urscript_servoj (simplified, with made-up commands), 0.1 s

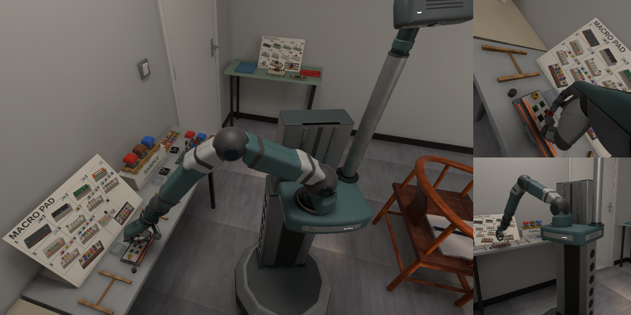R joints 89 54 88 0 -2, 86 -662 804, -2 -2 -100, 4 -100 2, 3, tips 19 33 107, 19 58 108, 6 45 63. Torso joints 617. Base. Camera 614 -311 1691, -75 4 -65, 5 100 1
servoj([1.5536, 0.9510, 1.5276, 0.0003, -0.0305])
rq_move(246)
set_thumb([0.019, 0.033, 0.107])
set_index([0.019, 0.058, 0.108])
set_middle([0.006, 0.045, 0.063])
set_torso([0.617])
set_base([0.000, 0.000, 0.0000])

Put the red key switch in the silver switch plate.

servoj([1.5539, 0.9518, 1.5264, 0.0010, -0.0306])
rq_move(255)
set_thumb([0.019, 0.043, 0.102])
set_index([0.020, 0.050, 0.104])
set_base([0.060, -0.002, -0.0832])
